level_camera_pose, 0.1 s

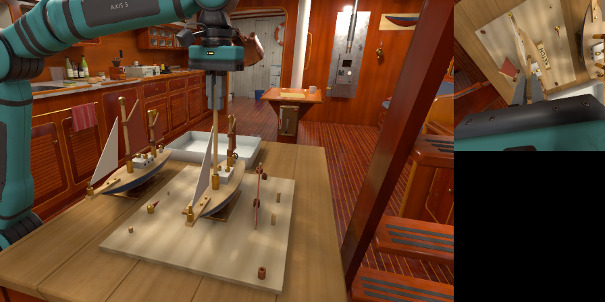R -23 107 595, -1 100 0, -89 0 46, 9. Base. Camera 1224, 1 35 94, 100 -2 0
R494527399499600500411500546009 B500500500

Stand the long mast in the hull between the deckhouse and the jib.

R494529399500600500411500546006
